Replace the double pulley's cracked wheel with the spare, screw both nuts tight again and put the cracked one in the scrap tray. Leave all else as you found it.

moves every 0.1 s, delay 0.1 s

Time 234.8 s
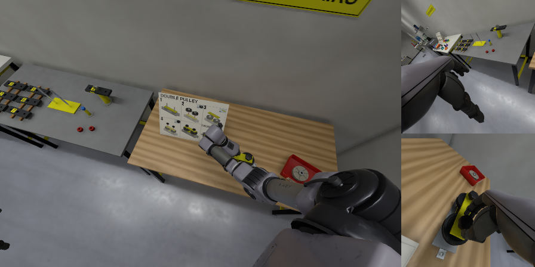C563 R547729334501600500594499466034t510523624i523571626m505573626r488543556l472540551e553650275 L351643243500600500568500427096t515512623i526395624m505394625r484394622l460398603e424632181

R500499500t500499500m500500499
R500493500t500496500i500503500m500504500
R500484500500499500500t502492500i501507499m500508499r500498504l500498504
R500470500500491500500t503490500i501512499m500510500r500499505l500499504
R500460499500482500500t503490501i501511500m500510500r500499505l500499505
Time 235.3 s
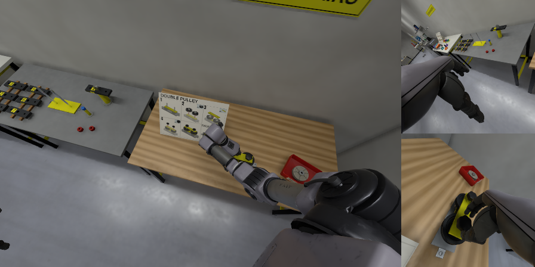C563 R546726334500600500594500466043t511519624i523576625m505578625r488542556l472540551e555651274 L351643243500600500568500427096t515512623i526395624m505394625r484394622l460398603e424632181

R498456492500474500500t502490500i501510500m500510500r500499506l500499505
R496458484500469500500t502490500i501508500m500510500
R493470471500468500500r500499504l500499503
R491482463500470500500i500502500m500502500
R491492466500477499500m500499500
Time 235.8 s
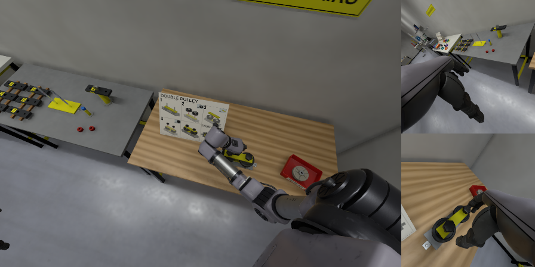C563 R545705328499600500599501511074t515503624i525592625m505594625r489540565l473538559e562654256 L351643243500600500568500427096t515512623i526395624m505394625r484394622l460398603e424632181

R493497476500484499500m500498500
R496500488500492500500
R499500495
hold
R500500500
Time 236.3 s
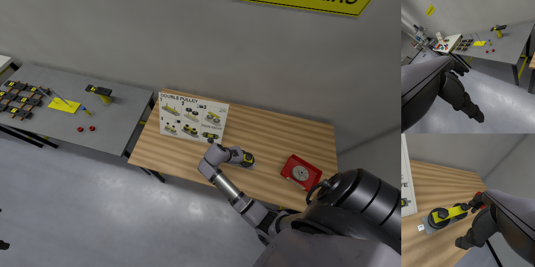C563 R542703317500600500594500535075t515502624i525592625m505592625r489540566l473537559e561653239 L351643243500600500568500427096t515512623i526395624m505394625r484394622l460398603e424632181

hold
hold
R500501500
R500502499
R500502499
hold
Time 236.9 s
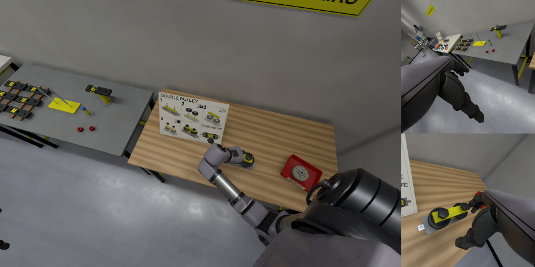C563 R542704317500600500594500535075t515502624i525592625m505592625r489540566l473537559e561653239 L351643243500600500568500427096t515512623i526395624m505394625r484394622l460398603e424632181

hold
hold
hold
hold
hold
